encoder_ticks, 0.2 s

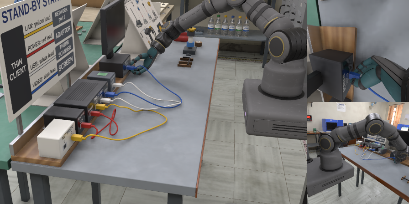R joints 54 58 31 76 28 43 74, 606 -170 44, 71 69 -12, -3 -15 -99, 14, tips 12 27 104, 18 54 105, 5 53 106. Torso joints 516. Base. Camera 301 1201 552, 14 -89 -43, -99 -16 2
2666,2713,2402,2915,2371,2538,2893,14,12,27,104,18,54,105,5,53,106,516,0,0,2048

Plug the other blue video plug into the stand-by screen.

2697,2692,2405,2939,2374,2552,2877,27,12,21,104,18,62,105,4,61,105,516,0,0,2048
